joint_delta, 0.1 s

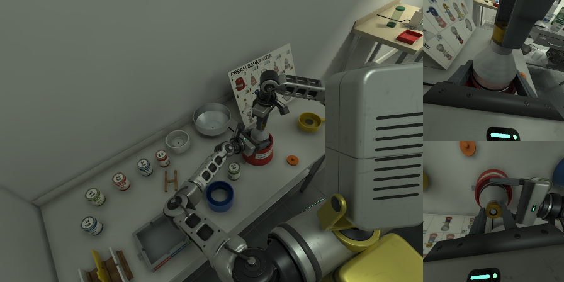R joints 95 29 -83 84 -87 99 -150, 498 -126 202, 0 0 -100, -42 91 0, 32. L joints 64 21 -82 82 -62 25 -56, 497 -124 120, 15 -93 -33, -99 -16 0, 85. Torso joints 385. Base. Camera 22 306 873, 58 -24 -78, -45 -89 -6

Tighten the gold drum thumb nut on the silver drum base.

R506500492499506496764492 L501500499501500499501490 B500500500
